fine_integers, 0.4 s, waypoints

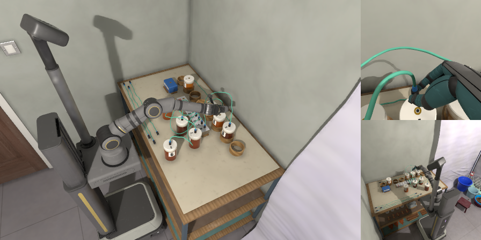R 757 25 193, 32 66 -68, 87 -49 -7, 3, tips 14 28 105, 13 49 106, 5 38 53. Base. Camera 72 -795 1187, 30 62 -73, 90 -43 0
75698,2453,19276,-22049,-12372,-9035,304,1362,2781,10495,1316,4892,10567,547,3798,5270,0,0,0

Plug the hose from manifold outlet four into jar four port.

75694,2456,19280,-22047,-12370,-9035,0,1393,4185,10092,1548,3631,10143,546,3803,5267,5,-18,0
